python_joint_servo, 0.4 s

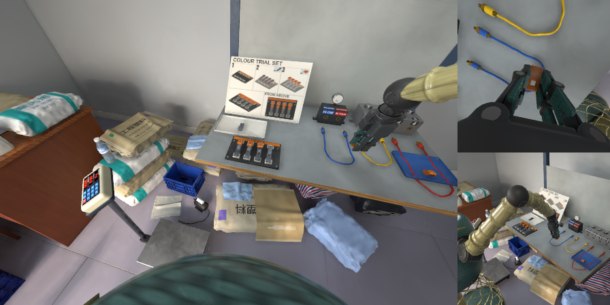R joints 151 30 8 110 -53 -40 -68, 731 -365 101, 20 -5 -98, -97 -15 -19, 21. Torso joints 514. Head 13 45. Camera 130 18 546, 69 16 -70, 23 -97 0
arm.servo_j([2.634, 0.516, 0.140, 1.924, -0.917, -0.691, -1.182])
arm.gripper.move(0.021)
torso.move(0.514)
head.move(0.232, 0.778)

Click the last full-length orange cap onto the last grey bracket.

arm.servo_j([2.551, 0.479, 0.367, 1.949, -0.946, -0.765, -1.509])
arm.gripper.move(0.001)
